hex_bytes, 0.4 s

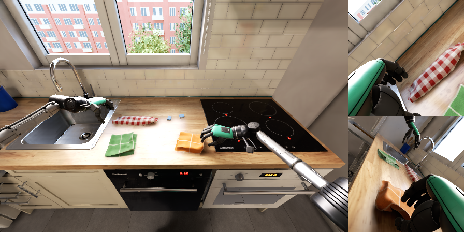R 168 534 440, -49 86 13, -83 -51 21, 29, tips 15 24 124, 21 69 125, 4 69 125, -13 70 121, -27 71 109. L -346 425 534, 6 97 23, -24 24 -94, 73, tips 15 -3 125, 21 -90 125, 4 -91 126, -13 -91 122, -28 -93 108. Base. Head 0 39. Camera 734, 0 63 77, 100 0 0

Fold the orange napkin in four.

80C8606998DB74A973B1F8008008008008008008008008008008008008008008008008008008008008003F6800800800800800800800800800800800800800800800800800800800800
